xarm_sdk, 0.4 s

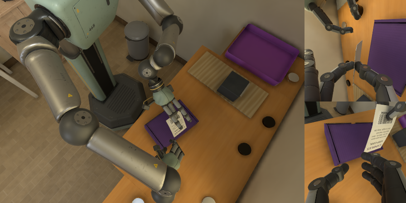R 627 -272 163, -18 64 -74, 56 69 46, 26, tips 0 -22 145, 23 21 147, 0 21 147, -23 21 146. L 578 -156 214, 71 -28 -65, -60 25 -76, 0, tips 0 6 144, 23 -89 140, 0 -7 146, -23 -86 142. Base. Camera 609 -392 957, -18 31 -93, 86 51 0
right.set_servo_cartesian([626.8, -271.9, 163.0, 148.4, -29.1, 157.4])
right.set_gripper_position(172)
right.move_thumb(0.0, -22.4, 144.7)
right.move_index(23.0, 20.8, 146.7)
right.move_middle(0.0, 20.8, 146.7)
right.move_ring(-23.0, 20.9, 146.3)
left.set_servo_cartesian([578.4, -155.6, 213.7, -130.5, 0.4, -112.2])
left.set_gripper_position(0)
left.move_thumb(0.0, 6.2, 143.9)
left.move_index(23.0, -89.0, 140.0)
left.move_middle(0.0, -6.9, 145.6)
left.move_ring(-23.0, -86.0, 141.8)
base.move(0.0, 0.0, 0.0)

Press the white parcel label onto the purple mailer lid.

right.set_servo_cartesian([626.8, -272.1, 162.9, 148.4, -29.0, 157.4])
right.set_gripper_position(173)
right.move_thumb(0.0, -22.2, 144.9)
right.move_index(23.0, 21.5, 146.3)
right.move_middle(0.0, 21.1, 146.2)
right.move_ring(-23.0, 21.2, 146.4)
left.set_servo_cartesian([570.2, -154.2, 182.7, -130.4, -0.2, -112.2])
left.set_gripper_position(1)
left.move_thumb(0.0, -2.3, 140.1)
left.move_index(23.0, -89.7, 139.8)
left.move_middle(0.0, 6.1, 139.5)
left.move_ring(-23.0, -85.9, 141.8)
